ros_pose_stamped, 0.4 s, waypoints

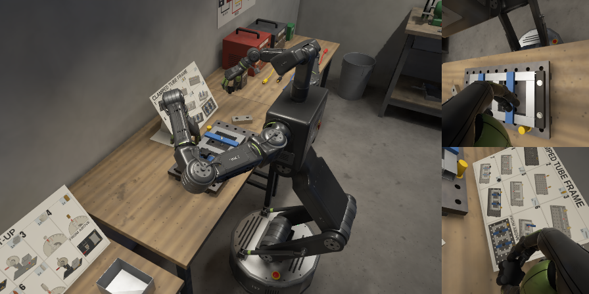R 477 -327 963, 18 -5 -98, 64 76 8, 31, tips 15 23 124, 25 68 125, 6 69 125, -10 43 56, -22 41 51. L 371 298 1071, 43 11 -90, 69 60 40, 64, tips 15 -7 124, 24 -86 126, 6 -86 125, -10 -41 66, -22 -39 60. Base. Camera -221 1087 1892, 36 -67 -65, -88 -47 1
right_pose: {position: {x: 0.4770, y: -0.3273, z: 0.9632}, orientation: {x: 0.345, y: 0.934, z: 0.008, w: 0.094}}
right_gripper: {position: 0.0305}
right_thumb: {thumb_x: 0.0150, thumb_y: 0.0226, thumb_z: 0.1242}
right_index: {index_x: 0.0251, index_y: 0.0677, index_z: 0.1253}
right_middle: {middle_x: 0.0059, middle_y: 0.0686, middle_z: 0.1252}
right_ring: {ring_x: -0.0100, ring_y: 0.0432, ring_z: 0.0558}
right_little: {little_x: -0.0218, little_y: 0.0415, little_z: 0.0510}
left_pose: {position: {x: 0.3705, y: 0.2977, z: 1.0706}, orientation: {x: 0.421, y: 0.878, z: 0.144, w: 0.174}}
left_gripper: {position: 0.0643}
left_thumb: {thumb_x: 0.0155, thumb_y: -0.0069, thumb_z: 0.1241}
left_index: {index_x: 0.0240, index_y: -0.0862, index_z: 0.1257}
left_middle: {middle_x: 0.0061, middle_y: -0.0862, middle_z: 0.1253}
left_ring: {ring_x: -0.0103, ring_y: -0.0405, ring_z: 0.0658}
left_little: {little_x: -0.0216, little_y: -0.0389, little_z: 0.0598}
base: {forward: 0.0000, left: 0.0000, turn_left: 0.000}

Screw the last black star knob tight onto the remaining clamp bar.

right_pose: {position: {x: 0.4171, y: -0.2015, z: 0.9733}, orientation: {x: 0.127, y: 0.988, z: 0.013, w: 0.084}}
right_gripper: {position: 0.0159}
right_thumb: {thumb_x: 0.0182, thumb_y: 0.0583, thumb_z: 0.1111}
right_index: {index_x: 0.0214, index_y: 0.0488, index_z: 0.1194}
right_middle: {middle_x: 0.0056, middle_y: 0.0490, middle_z: 0.1173}
right_ring: {ring_x: -0.0102, ring_y: 0.0434, ring_z: 0.0557}
right_little: {little_x: -0.0214, little_y: 0.0415, little_z: 0.0510}
left_pose: {position: {x: 0.3704, y: 0.2977, z: 1.0706}, orientation: {x: 0.421, y: 0.878, z: 0.144, w: 0.174}}
left_gripper: {position: 0.0646}
left_thumb: {thumb_x: 0.0155, thumb_y: -0.0065, thumb_z: 0.1244}
left_index: {index_x: 0.0241, index_y: -0.0860, index_z: 0.1257}
left_middle: {middle_x: 0.0058, middle_y: -0.0864, middle_z: 0.1253}
left_ring: {ring_x: -0.0103, ring_y: -0.0406, ring_z: 0.0658}
left_little: {little_x: -0.0216, little_y: -0.0394, little_z: 0.0597}
base: {forward: 0.0000, left: 0.0001, turn_left: 0.000}
